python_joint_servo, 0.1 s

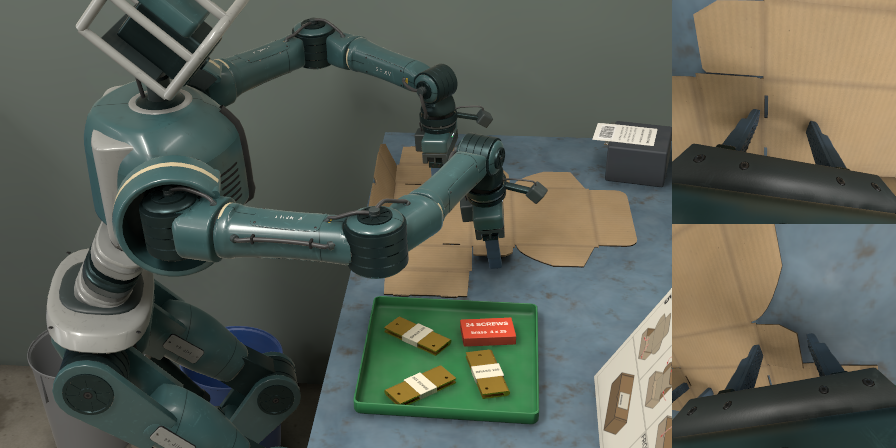R joints 92 26 -91 80 -89 75 -115, 566 -72 31, 18 21 -96, -16 -96 -24, 62. L joints 94 40 -94 90 -89 85 -150, 520 186 15, 7 -3 -100, -35 -94 0, 66. Torso joints 239. Base. Camera 203 -1674 1040, 5 86 -51, 100 -8 -4
right.servo_j([1.613, 0.448, -1.584, 1.395, -1.562, 1.307, -2.005])
right.gripper.move(0.062)
left.servo_j([1.637, 0.692, -1.643, 1.576, -1.555, 1.477, -2.611])
left.gripper.move(0.066)
torso.move(0.239)
base.move(0.000, 0.000, 0.000)

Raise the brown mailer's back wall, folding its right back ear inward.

right.servo_j([1.586, 0.480, -1.562, 1.405, -1.544, 1.266, -2.039])
right.gripper.move(0.058)
left.servo_j([1.616, 0.691, -1.658, 1.572, -1.570, 1.460, -2.625])
